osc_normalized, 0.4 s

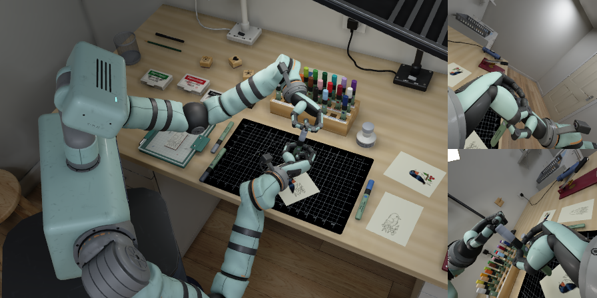R 570 63 203, 38 93 0, 90 -36 -26, 3, tips 14 27 90, 15 49 91, 5 38 53. L 572 44 265, -59 -80 -15, -81 57 15, 0, tips 15 -31 89, 16 -46 90, 6 -37 61. Camera 239 -739 1195, 11 65 -75, 96 -27 -10

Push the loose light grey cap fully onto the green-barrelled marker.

[0.000, 0.000, 0.000, 0.000, 0.000, 0.000, 1.00, 0.000, 0.000, 0.000, 0.000, 0.000, 0.000, 0.000, 0.000, 0.000, 0.012, -0.003, -0.003, 0.014, 0.049, -0.001, 1.00, 0.000, 0.011, 0.013, -0.005, -0.022, 0.015, 0.000, 0.000, 0.007]
